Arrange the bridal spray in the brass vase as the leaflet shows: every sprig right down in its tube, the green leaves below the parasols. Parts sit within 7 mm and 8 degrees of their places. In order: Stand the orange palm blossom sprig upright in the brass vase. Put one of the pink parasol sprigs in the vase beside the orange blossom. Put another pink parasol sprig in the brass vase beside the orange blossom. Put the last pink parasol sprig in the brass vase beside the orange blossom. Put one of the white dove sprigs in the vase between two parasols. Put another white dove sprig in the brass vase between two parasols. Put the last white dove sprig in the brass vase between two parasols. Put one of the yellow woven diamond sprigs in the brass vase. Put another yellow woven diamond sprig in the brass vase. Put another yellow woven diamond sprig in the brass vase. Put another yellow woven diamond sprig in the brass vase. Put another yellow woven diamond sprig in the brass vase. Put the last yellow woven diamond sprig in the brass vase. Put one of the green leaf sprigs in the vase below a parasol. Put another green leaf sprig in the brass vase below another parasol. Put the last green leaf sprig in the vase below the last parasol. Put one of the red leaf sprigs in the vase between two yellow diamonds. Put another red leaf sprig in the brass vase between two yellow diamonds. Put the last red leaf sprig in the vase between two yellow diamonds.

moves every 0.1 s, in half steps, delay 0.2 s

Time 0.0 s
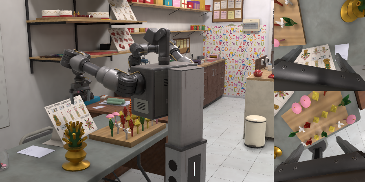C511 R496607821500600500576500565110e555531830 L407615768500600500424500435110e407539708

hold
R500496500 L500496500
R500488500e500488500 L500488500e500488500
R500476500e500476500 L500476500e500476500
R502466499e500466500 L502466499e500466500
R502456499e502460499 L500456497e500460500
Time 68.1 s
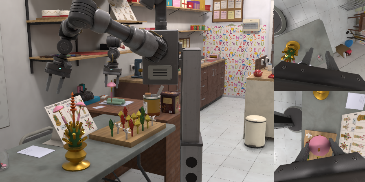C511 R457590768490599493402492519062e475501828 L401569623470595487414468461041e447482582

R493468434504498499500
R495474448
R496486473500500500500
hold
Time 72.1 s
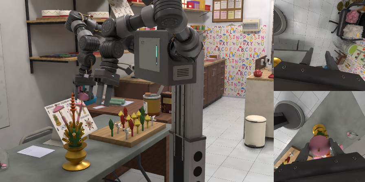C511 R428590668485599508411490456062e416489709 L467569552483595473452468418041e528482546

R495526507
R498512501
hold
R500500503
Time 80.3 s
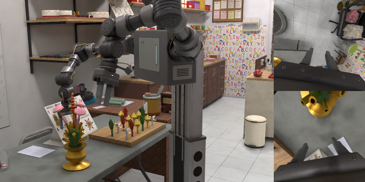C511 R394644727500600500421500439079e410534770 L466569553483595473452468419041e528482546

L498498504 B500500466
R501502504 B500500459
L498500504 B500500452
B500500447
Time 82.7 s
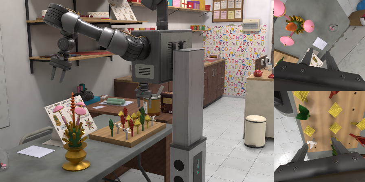C511 R514644844500600499411500546079e558534848 L386569706468595504406468510041e406482645

R497500500 L499500496 B500500481
B500500489
R496500498
hold
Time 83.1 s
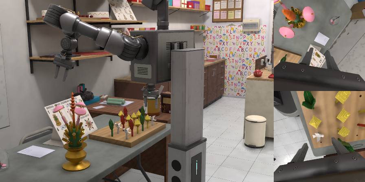C511 R525644846500600499415500552079e571534846 L387569718468595506407468517041e403482657

hold
hold
L500500500
hold
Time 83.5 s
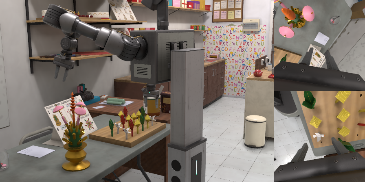C511 R525644845500600500415500552079e571534846 L387569718469595507407468517041e402482657

hold
R504526499
R508556501500502500500
R511582501
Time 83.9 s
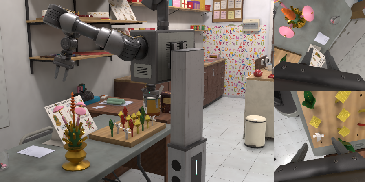C511 R525645846500600500415500552079e571534846 L387569718469595507407468517041e402482657

R508594501
R506584501
R500560500
R499540498
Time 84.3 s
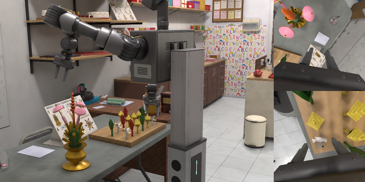C511 R527662846500600499415501553079e568545844 L387569718469595507407468517041e402482657

R500528500
R500516500
hold
hold
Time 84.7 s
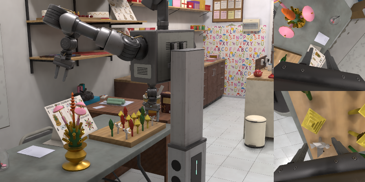C511 R527671846500600499415500553079e565552841 L387569718469595507407468517041e402482657

R500500500500500500460
R500500500500500500460e496494501
R502500499500500500460
R502498499500500500460
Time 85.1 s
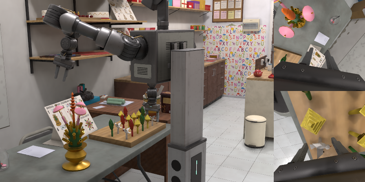C511 R527671846500600499415500553071e565553841 L387569718469595507407468517041e402482657

R501498502500500500490
R501500502500500500490
R500500500500500500490
hold
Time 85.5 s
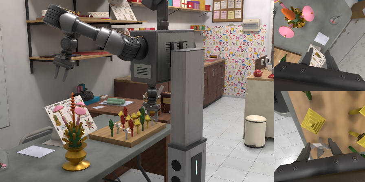C511 R527671846500600499415500553057e565552841 L387569718469595507407468517041e402482657

hold
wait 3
R500484500
R500464500
R500440500
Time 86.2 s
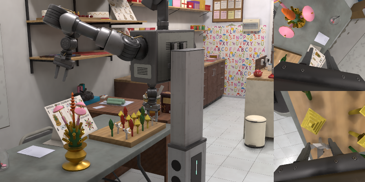C511 R527671846500600499415500553057e565552841 L387569718469595507407468517041e402482657

R499422498498502501500
R493406498498506504500
R488394494495512507500e535432515
R477390490490516510500
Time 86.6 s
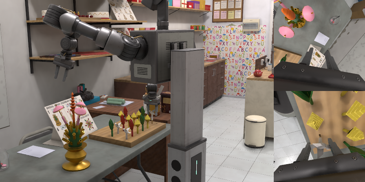C511 R527657846499600499416499554057e569544844 L387569718469595507407468517041e402482657

R466392486486520514500
R454400478482524517500
R444404471482526517500
R434410465480528513500
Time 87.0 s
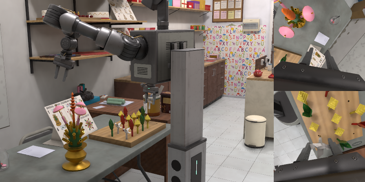C511 R521634844490599493424496564057e578531846 L387569718469595507407468517041e402482657

R429418462479528512500e487468503
R427430456478526507500
R431440455480524503500
R442456462483522501500
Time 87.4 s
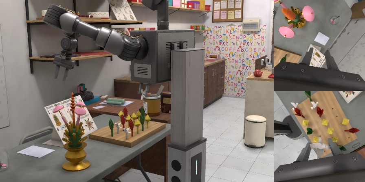C511 R507616836477596483439500579057e579524847 L387569718468595507407468517041e402482657

R455468469488518497500
R476484483493508498500
R492494493497502500500
hold
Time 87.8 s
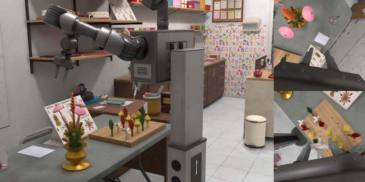C511 R496607829475594476450509586057e572521847 L387569718469595507407468517041e402482657

hold
R500500500
B500500503
B500500511
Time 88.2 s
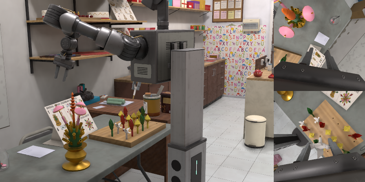C511 R496607829475594475451509586057e571521847 L387569718469595507407468517041e402482657

B500500524
L499500496 B500500537
R496498495 B500500548
B500500557
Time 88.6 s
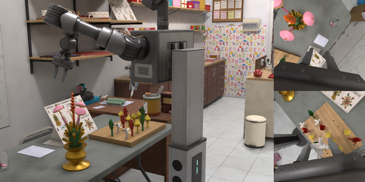C511 R489607826476594474446510584057e566521848 L386569710468595505406468512041e404482652

L499500496 B500500565
R499500498 L500500497 B500500571
B500500574
B500500574
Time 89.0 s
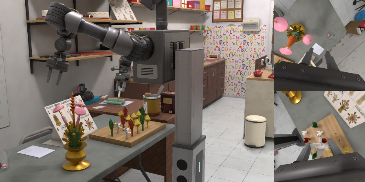C511 R465607813481594470432510573057e539521849 L386569680468595499405468495041e412482628

L502500499 B500500575
B500500571
B500500565
B500500557
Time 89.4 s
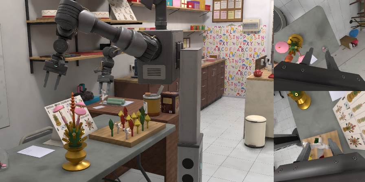C511 R439607791489594467417510555057e503521843 L392569644469595492409468473041e430482600

B500500549
R501500504 L501498504 B500500539
R501500504 B500500526
B500500514
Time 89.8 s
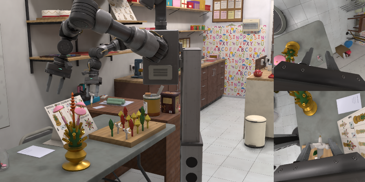C511 R424607772494594465409509540057e476521833 L403569619471595487415468458041e449482580

R502500506 L499498506
hold
R501500502
hold
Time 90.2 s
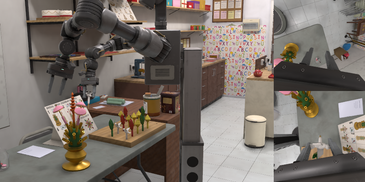C511 R421607768496594465408509537057e469521829 L405569614471595486417468455041e455482576

hold
hold
R491490482499504496500
R479478461497508492500
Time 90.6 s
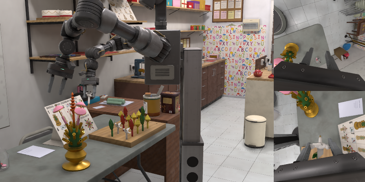C511 R421607768496594465408509537057e469521829 L405569614471595486417468455041e455482576

R466470438498514488500
R459466420499516486500
R455466408499518483500
R457468404502518480500
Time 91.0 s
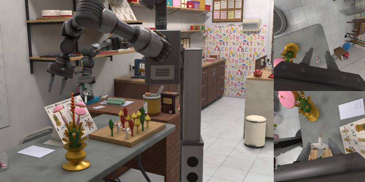C511 R416602759499593464411516544057e464520824 L406569615471595485417468455041e455482576

R460472402504518479500e434478394
R460474402505518481500
R462478400508518481500
R463484399508518478500
